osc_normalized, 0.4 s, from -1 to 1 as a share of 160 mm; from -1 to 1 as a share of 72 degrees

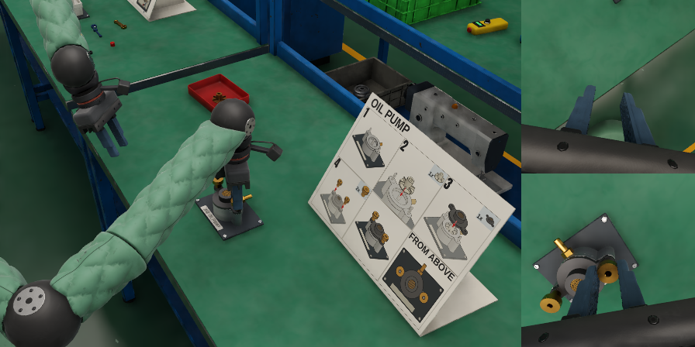R 831 -408 78, 0 0 -100, -20 -98 0, 23. L 618 -198 136, 26 -21 -94, -62 -78 0, 32. Camera 535 -1366 966, 27 73 -63, 93 -35 -1

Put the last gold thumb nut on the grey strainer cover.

[0.000, 0.000, 0.000, -0.001, -0.001, -0.666, 1.00, 0.000, 0.000, 0.000, 0.000, 0.000, 0.000, 0.42]
